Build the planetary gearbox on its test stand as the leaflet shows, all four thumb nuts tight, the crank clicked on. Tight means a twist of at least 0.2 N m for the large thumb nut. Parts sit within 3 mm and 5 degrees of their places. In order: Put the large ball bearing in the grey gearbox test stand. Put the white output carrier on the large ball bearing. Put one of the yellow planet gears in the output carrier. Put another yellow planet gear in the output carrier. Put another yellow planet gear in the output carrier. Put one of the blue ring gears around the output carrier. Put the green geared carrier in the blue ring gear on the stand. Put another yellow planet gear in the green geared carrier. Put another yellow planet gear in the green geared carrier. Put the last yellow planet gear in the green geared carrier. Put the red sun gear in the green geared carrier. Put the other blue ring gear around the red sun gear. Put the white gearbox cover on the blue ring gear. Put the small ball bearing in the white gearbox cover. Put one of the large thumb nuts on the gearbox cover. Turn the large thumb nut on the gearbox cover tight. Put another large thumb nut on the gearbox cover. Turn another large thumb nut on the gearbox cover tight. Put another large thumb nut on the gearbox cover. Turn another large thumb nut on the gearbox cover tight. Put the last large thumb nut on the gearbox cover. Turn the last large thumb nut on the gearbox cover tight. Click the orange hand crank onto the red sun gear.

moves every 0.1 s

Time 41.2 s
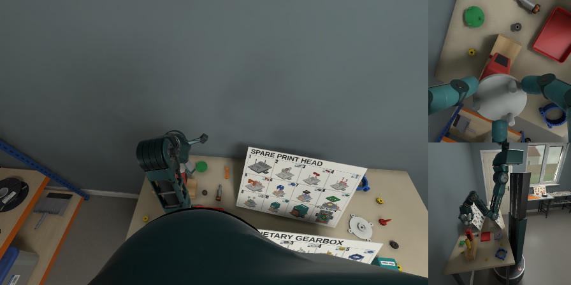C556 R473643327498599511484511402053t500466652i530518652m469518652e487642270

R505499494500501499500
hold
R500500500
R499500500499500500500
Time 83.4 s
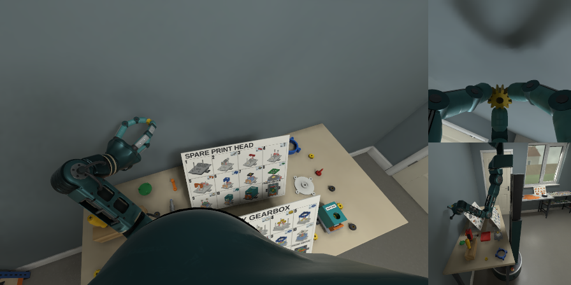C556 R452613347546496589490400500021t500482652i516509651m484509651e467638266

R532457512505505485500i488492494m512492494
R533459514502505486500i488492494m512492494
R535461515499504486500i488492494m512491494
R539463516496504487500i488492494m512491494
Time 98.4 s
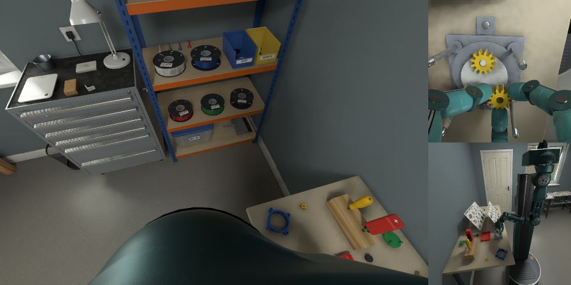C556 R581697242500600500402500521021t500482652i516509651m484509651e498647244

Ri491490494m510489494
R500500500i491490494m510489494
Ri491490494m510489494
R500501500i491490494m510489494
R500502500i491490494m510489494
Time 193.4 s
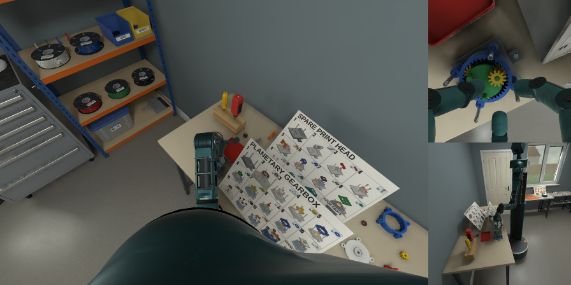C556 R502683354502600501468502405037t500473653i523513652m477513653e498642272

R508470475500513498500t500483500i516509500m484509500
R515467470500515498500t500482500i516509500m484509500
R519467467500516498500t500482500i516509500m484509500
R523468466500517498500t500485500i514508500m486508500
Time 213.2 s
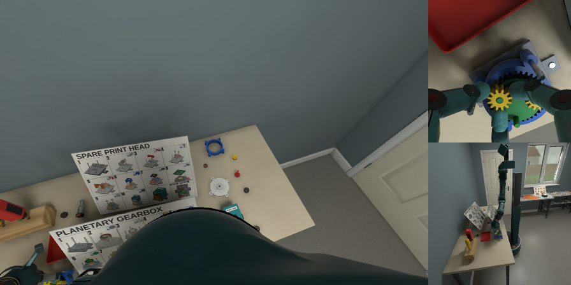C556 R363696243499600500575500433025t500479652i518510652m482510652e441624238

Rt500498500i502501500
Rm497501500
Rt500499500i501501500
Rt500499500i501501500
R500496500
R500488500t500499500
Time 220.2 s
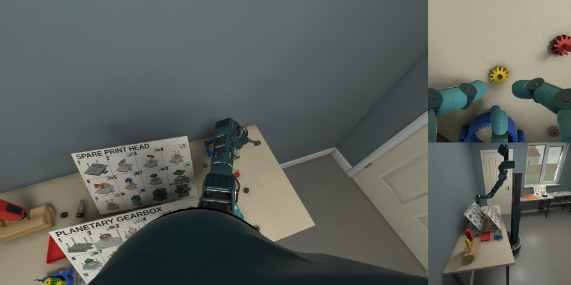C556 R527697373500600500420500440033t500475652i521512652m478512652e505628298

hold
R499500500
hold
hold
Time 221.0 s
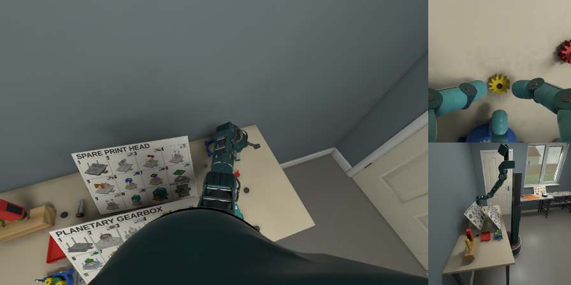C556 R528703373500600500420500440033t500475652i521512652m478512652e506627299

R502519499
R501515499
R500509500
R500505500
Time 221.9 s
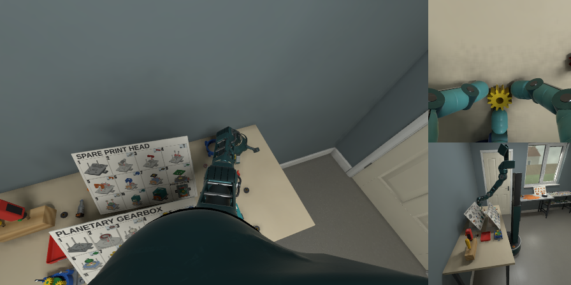C556 R528709373500600500420500440028t500478652i519511652m481511652e506624302

Rt500504500i497498500m504498500
Rt500504500i497498500m504498500
Rt500504500i497498500m504497500
R500500499t500502499i497498499m504498498
Rt500506497i491495496m509495495
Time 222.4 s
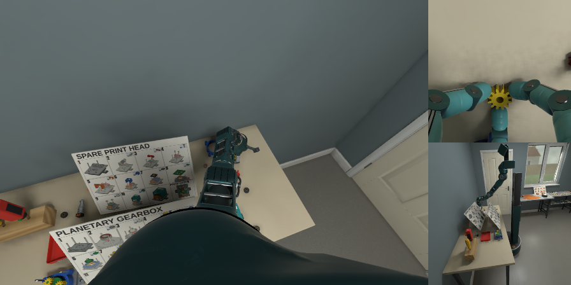C556 R528709373500600500420500440023t500480653i518510653m483510653e507625302

Rt500510494i486492492m514492491
Rt500511495i486492492m514492492
hold
hold
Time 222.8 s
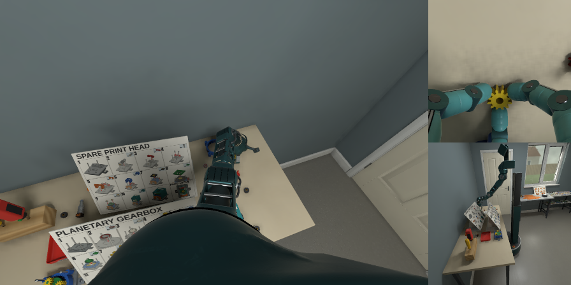C556 R528709373500600500420500440021t500481652i516509652m484509652e506625302

R500489501
R499477501
R496468502499499500500
R491464503498497499500
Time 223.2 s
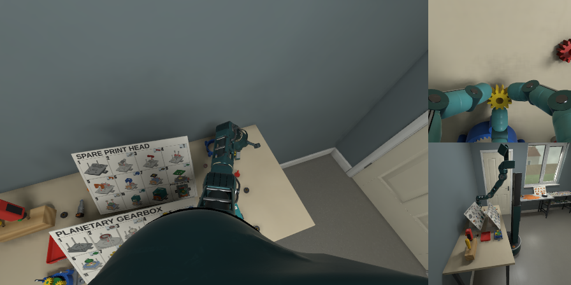C556 R527699373500600500421500439021t500481652i516509651m484509652e506628299

R481460507498494498500
R471459510497491497500
R465459511497490497500
R461460510498490498500
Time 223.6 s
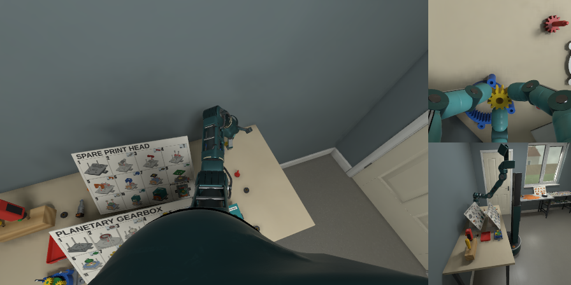C556 R515682377505600497429501430021t500481652i516509651m484509652e500627300

R459463508498490498500
R457464508499490498500
R456465506499490499500
R455466504499489499500
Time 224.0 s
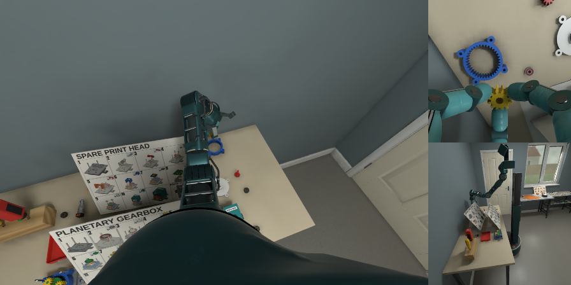C556 R497667380508600497440502420021t500481652i516509651m484509652e492624303

R454467502500489499500
R454469499500489499500
R454469496500490499500
R453470494500490499500
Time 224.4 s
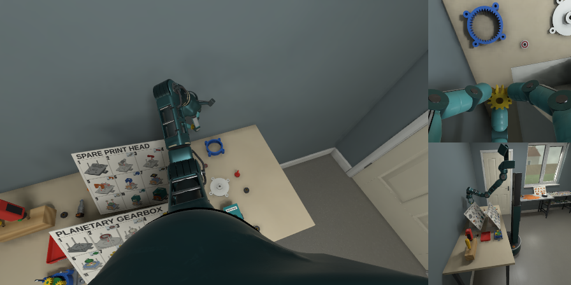C556 R477654379510599499454503412021t500481652i516509651m484509652e482620305

R452473490500489499500
R452476486499489500500
R452478482499490500500
R452480479500490500500
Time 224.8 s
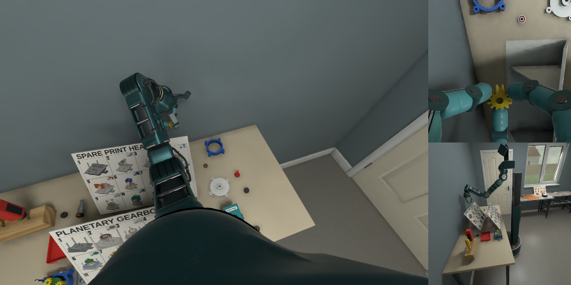C556 R459644373511599500466503406021t500481652i516509651m484509652e472617303

R452482476500489500500
R453484474500489500500
R454486472499490500500
R455489469499490500500
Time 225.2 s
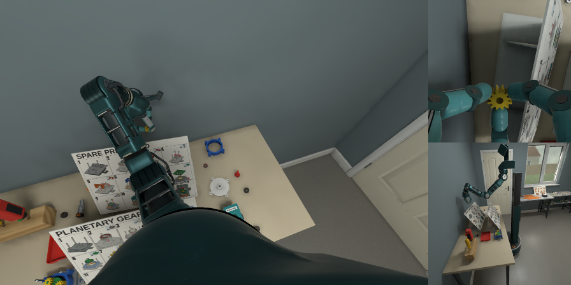C556 R437637361512599502483504402021t500481652i516509651m484509652e462616299

R456492467499490500500
R460495467499491500500
R475497479500494500500
R491499492
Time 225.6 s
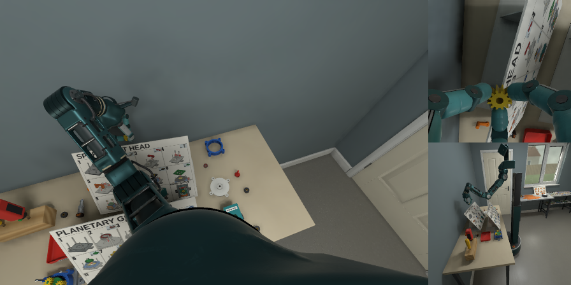C556 R424635350512599503494504400021t500481652i516509651m484509652e454616292

hold
R501500502499500501500
hold
R500500500
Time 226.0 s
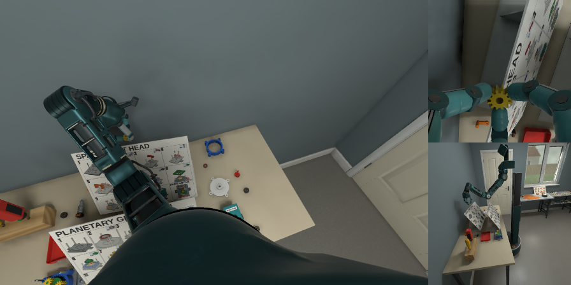C556 R424635350511599502494503400021t500481652i516509651m484509652e454616292

hold
Ri488492493m512492493
R491500492500498500500
R475501477500493500500i488492493m512492493
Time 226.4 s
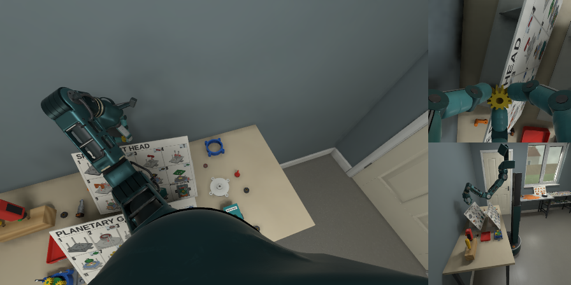C556 R423635349511599502495503400021t500481652i516509651m484509652e453616292

R463501465500490499500i488492493m512492493
R459501460499490499500i488492493m512492494
R459502458499490500500i488492493m512492494
R461503458499489501500i488492493m512492494
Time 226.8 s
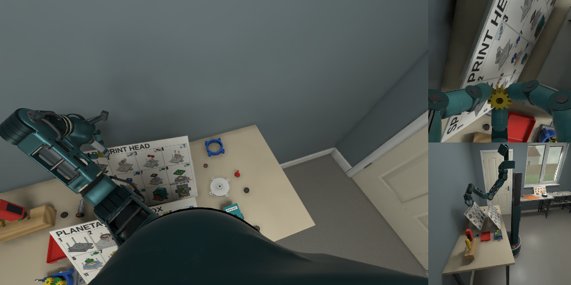C556 R405636331511599504511502401021t500481652i516509651m484509652e446616283

R464504459499489501500i488492493m513491493
R465505459499490501500i488492493m513491493
R465506457499490501500i488492493m512491493
R466506455499490501500i488492493m512491493
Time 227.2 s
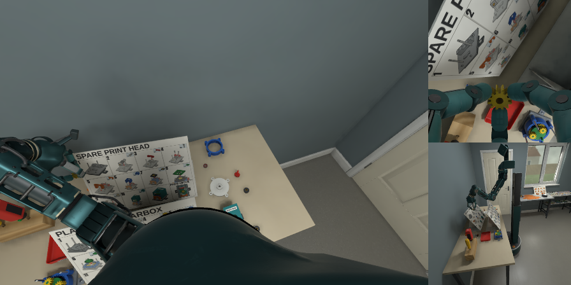C556 R391638315510599504525501403021t500481652i516509651m484509652e440617272

R467507454499490501500i488492493m512491493
R469508454499489500500i488492493m512491493
R471509454499489501500i488492493m512491493
R473511454499489501500t500511495i488492494m512491494
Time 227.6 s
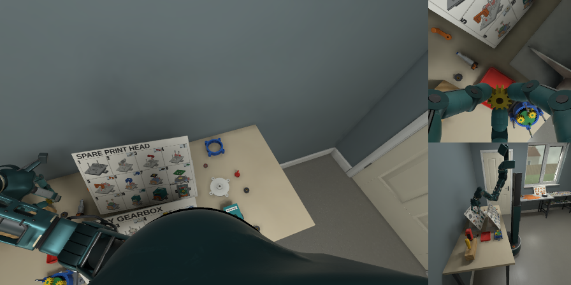C556 R377642294509600505541501409021t500481652i516509651m484509652e436616262

R475513452499489501500i488492494m512491494
R476513451499489501500i488492494m512491494
R481517450498489502500i488491493m512491493
R487522451498489502500i488491493m512491493
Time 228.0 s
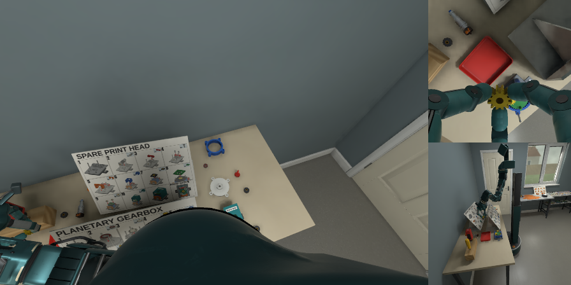C556 R368649273507600504555500417021t500481652i516509651m484509652e434616252

R492526452498489501500i488491493m512491493
R496528453498489501500i488491493m512491493
R499531455498489502500i488491493m512491493
R501535457499489502500i488491493m512491493
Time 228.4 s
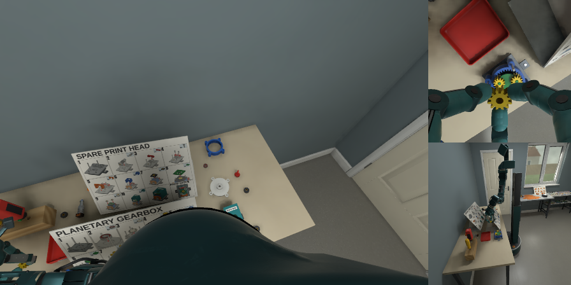C556 R366661253504600503568499427021t500481652i516509651m484509652e438621243

R503538461499489502500i488491493m512491493
R505541465498489502500i488491493m512491493
R504537474498491502500i488491493m512491493
R503530485499495502500i488491493m512491493
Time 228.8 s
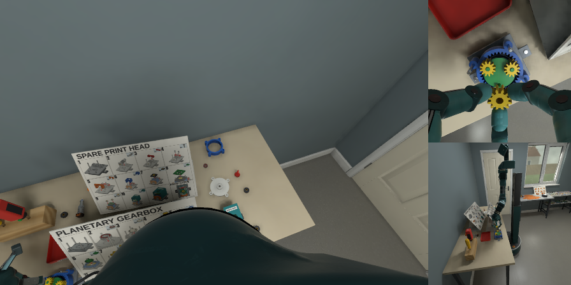C556 R368675241502600502577499436021t500481652i516509651m484509652e445627237

R501519494499498501500i488491493m512491493
R501509498i488491493m512491493
R500501500i488491493m512491493
Ri488491493m512491493
Ri488491493m512491493
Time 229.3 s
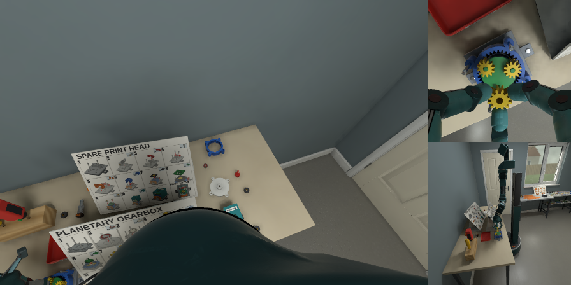C556 R368680239501600501578500438021t500481652i516509651m484509652e446628237

Ri488491493m512491493
R500501499i488491493m512491493
R498506493500500501500i488491493m512491493
R497511486499500502500i488491493m512491493
R497518485499500502500i488491493m512491493
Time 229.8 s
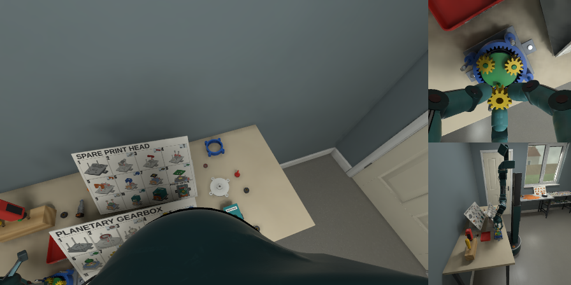C556 R367683236500600501578500438021t500481652i516509651m484509652e446628236

R497522489i488491493m512491493
R498521494i488491494m512491494
R499517498i488491494m512491494
R501510500i488491493m512491493
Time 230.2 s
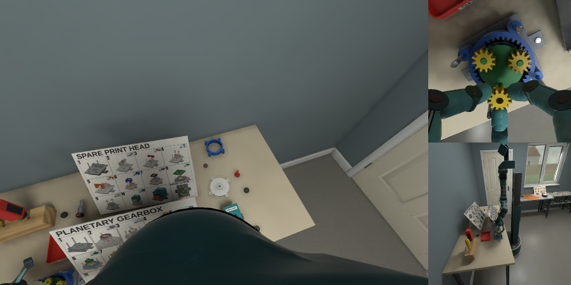C556 R366691233500600500578500438021t500481652i516509651m484509652e445627234

Ri488491493m512491493
Ri488491493m512491493
R500500500i488491493m512491493
Ri488491493m512491493
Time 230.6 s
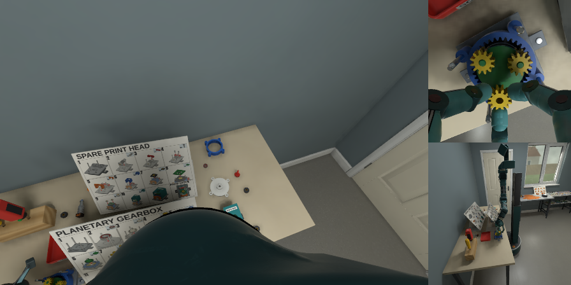C556 R366692233499600500578501438021t500481652i516509651m484509652e445627234

Ri488491493m512491493
Ri488491493m512491493
R500501500i488491493m512491493
R500501500499500500500i488491493m512491493
R500502500i488491493m512491493
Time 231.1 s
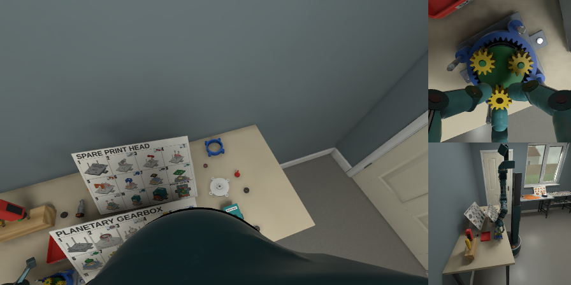C556 R366693233499600500578500438021t500481652i516509651m484509652e445627234

R500502501i488491493m512491493
R500503500i488491493m512491493
R500503500i488491493m512491493
Ri488491493m512491493
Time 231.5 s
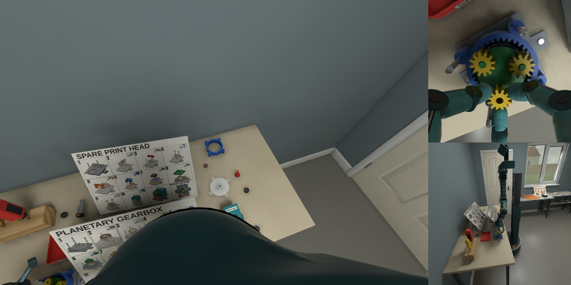C556 R366694233499600499578500438021t500481652i516509651m484509652e445627234

Ri488491493m512491493
Ri488491493m512491493
Ri488491493m512490493
Ri488491493m512490493
R501501500i488491493m512490493
R501503500i488491493m512490493
R501504500i488491493m512490493
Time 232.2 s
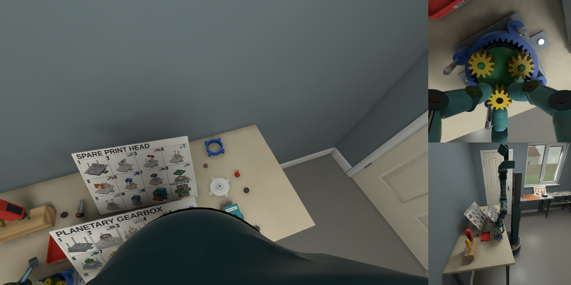C556 R367695233499600499578500438021t500481652i516509651m484509652e445627234

R500504500i488491493m512490493
R500503500i488491493m512490493
R500503500i488491493m512490493
Ri488491493m512490493
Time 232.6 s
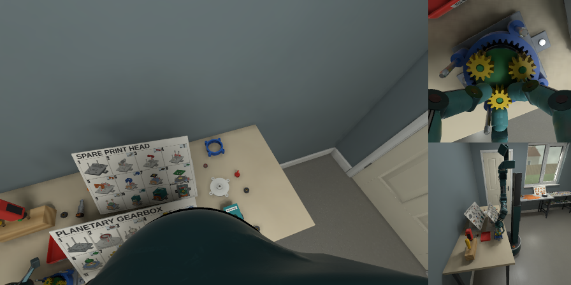C556 R367696233499600499578500438021t500481652i516509651m484509652e445626234

Ri488491493m512490493
Ri488491493m512490493
Ri488491493m512490493
Rt500508496i491493495m509493495
Rt500503499i497498499m503497499
Rt500499500i501500500m499500500
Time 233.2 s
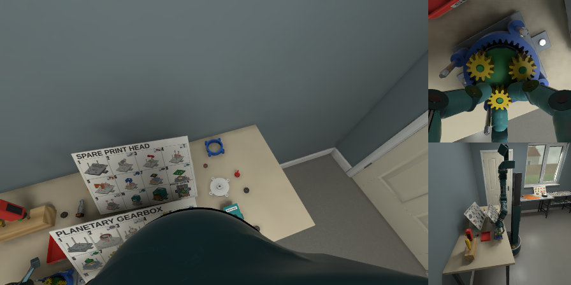C556 R367696233499600499578500438022t500481652i517510652m483510652e445626234

Rt500499500i501501500
Rt500498500i501501500m499501500
Rt500498500i502501500m498501500
Rt500497500
Rt500498500m497502500
Ri502501500
Rt500499500
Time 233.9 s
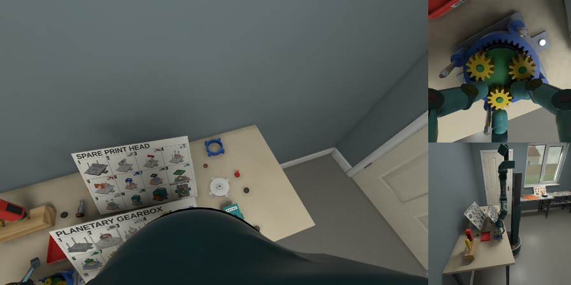C556 R367696233499600499578500438029t500477652i520511652m480512652e445626234

R500498500
R500492500
R500484500
R501476500
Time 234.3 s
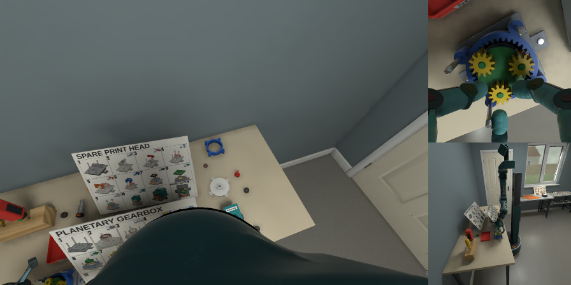C556 R367693233499600499578500438032t500476652i521512652m479512653e445627235

R501472500
R500481500t500499501
R500492500
R500499500
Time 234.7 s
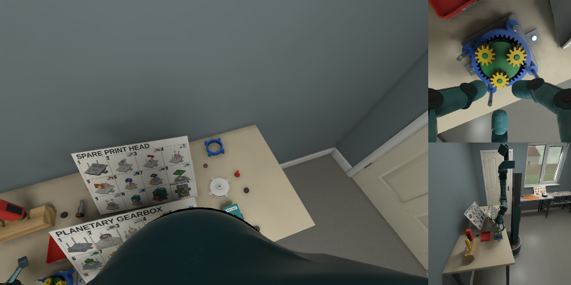C556 R367685233499600499578500438032t500475653i521512652m479512653e446627235

hold
R500500501t500504500i498499501m503498500
R498498506500501500500t500506500i497498501m505497500
R496495514500502500500t500506499i496498500
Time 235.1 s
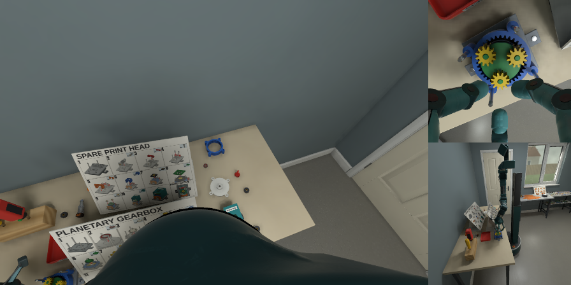C556 R366685234499600499578500437028t500478653i520511653m481511653e446627235

R494492523500503500500t500503499m502499499
R492491531500504500500t500506498i492496497m507496497
R491489540500505501500t500501500i498499499m502499499
R490486547500506501500t500505498i493496497m507496497
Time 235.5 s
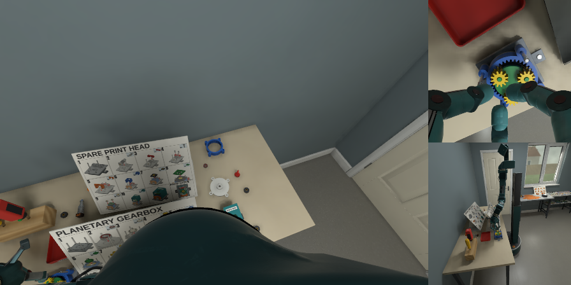C556 R364682244499600499575500434017t500483652i515509651m486508651e443625240

R491484551499507501500t500498501i502501501m498501501
R492483552499508500500
R497486553500508500500m496502502
R503489552500508500500
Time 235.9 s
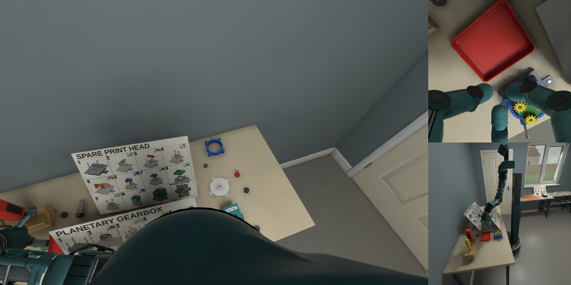C556 R360674268498600498566500425018t500482652i515509652m485509652e438621250

R511490551500509501500
R518487549500511501500
R528489545500512501500
R535491539500513501500
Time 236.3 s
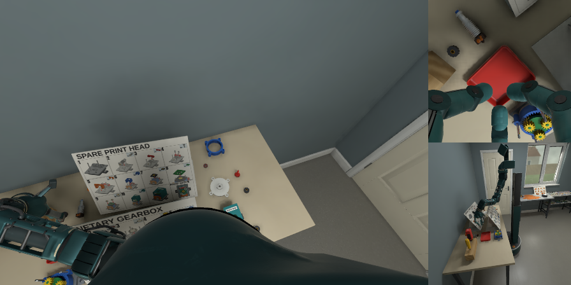C556 R367670289497600498554500416019t500482652i516509652m485509652e442623259

R542495533500514501500
R546497528500514500500
R550499524500513499500
R551499521500513500500
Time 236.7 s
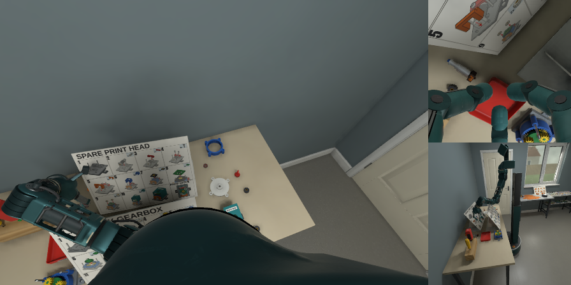C556 R386668301495600498537500407019t500482652i516509652m485509652e453631263

R551499519500513500500
R551499518500513500500
R552499517500512499500
R553500517500512499500
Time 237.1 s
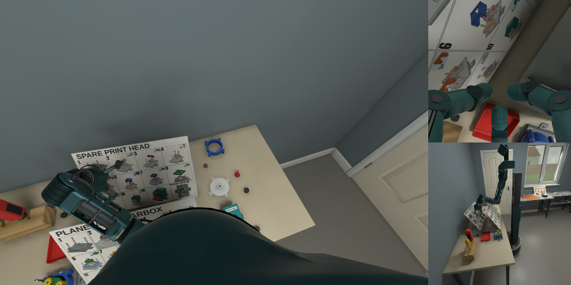C556 R404668308494600499521501402019t500482652i516509652m485509652e466638263

R553500516500513500500
R553500515500513500500
R553500515500513500500
R552500514500512500500
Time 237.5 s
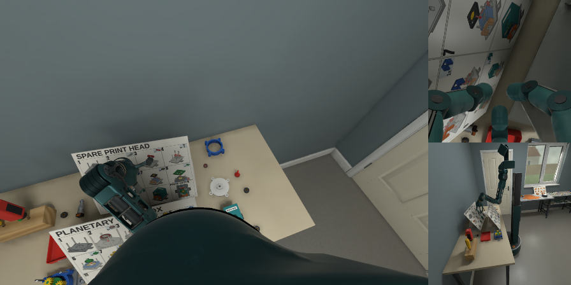C556 R430668316493600500500500400019t500482652i516509652m485509652e478643262

R552499514500512500500
R553499515500513499500
R553500514500513499500
R553500513500513500500
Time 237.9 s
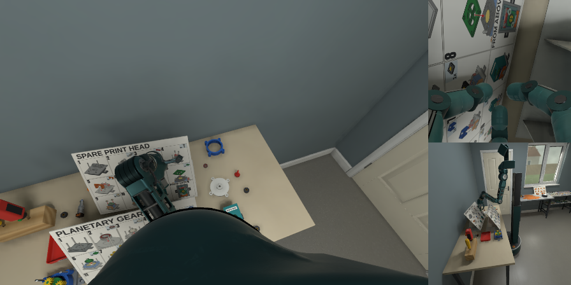C556 R452667322493600502482500402019t500482652i516509652m485509652e487645260

R553500513500513500500
R553500513500514500500
R553500513501514500500
R553501513501514500500
